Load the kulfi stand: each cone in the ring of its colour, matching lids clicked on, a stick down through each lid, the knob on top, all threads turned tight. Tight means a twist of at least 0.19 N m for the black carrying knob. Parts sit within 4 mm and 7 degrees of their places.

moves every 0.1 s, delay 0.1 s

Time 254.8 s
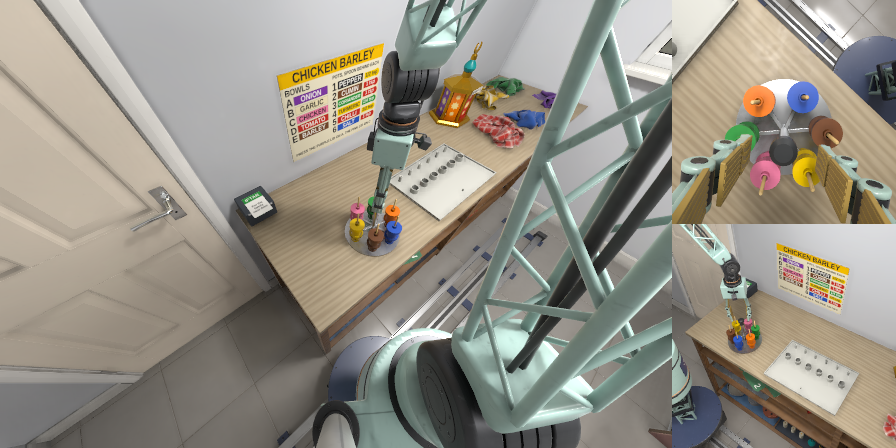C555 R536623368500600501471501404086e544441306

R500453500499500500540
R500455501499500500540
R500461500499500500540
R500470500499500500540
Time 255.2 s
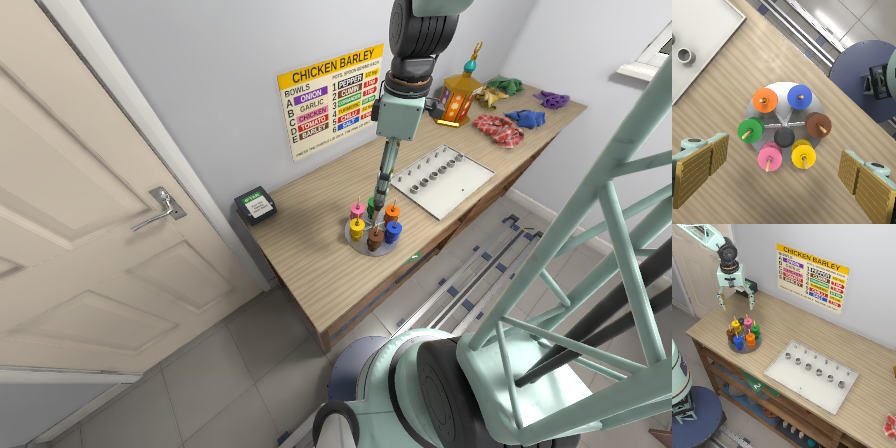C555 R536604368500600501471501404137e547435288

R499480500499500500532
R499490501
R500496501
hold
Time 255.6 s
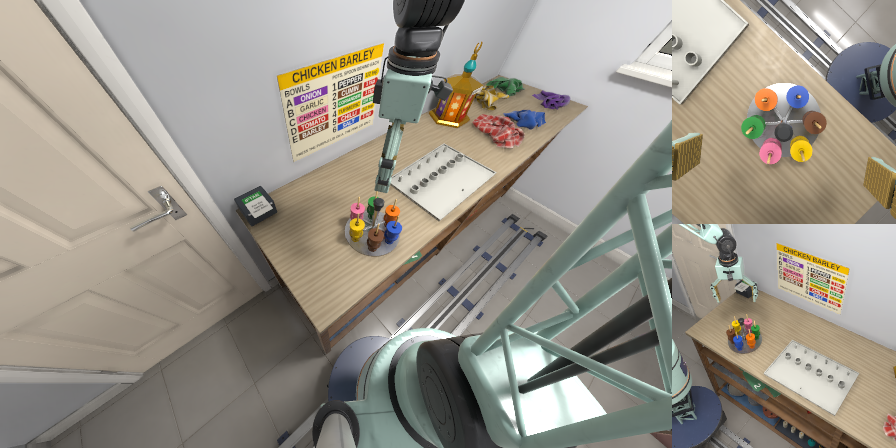C555 R536596368500600500471500404176e548433281

hold
hold
hold
hold
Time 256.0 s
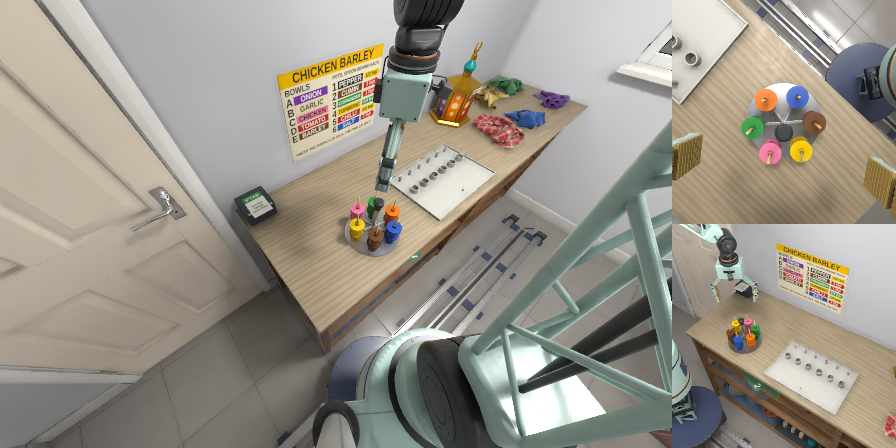C555 R536596368500600500471500404176e548433281

hold
hold
hold
hold
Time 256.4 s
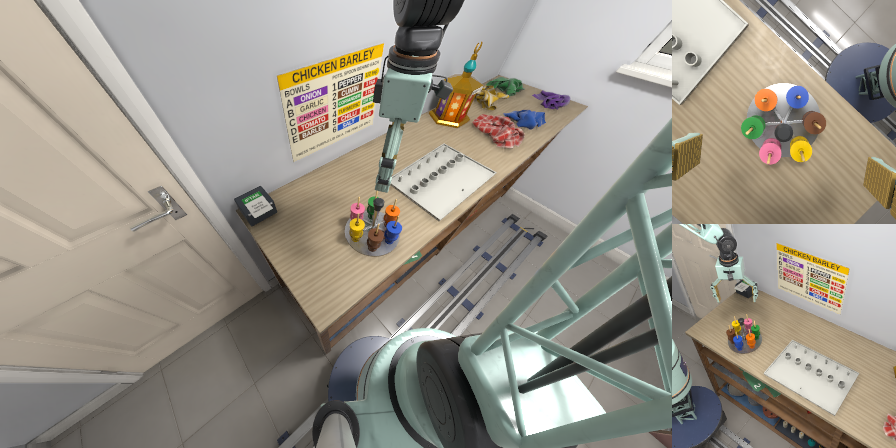C555 R536596368500600500471500404176e548433281

done
